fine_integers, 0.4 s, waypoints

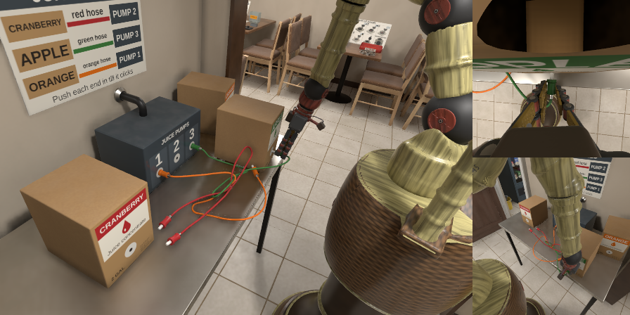R 482 -83 68, 17 18 -97, 36 -93 -11, 19. Base. Camera 35 769 686, 51 -64 -58, -74 -67 9
48234,-8290,6827,-29282,-5331,-2993,1853,0,0,0

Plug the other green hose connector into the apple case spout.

49042,-8013,6881,-29285,-5367,-2843,20,1,-5,-5
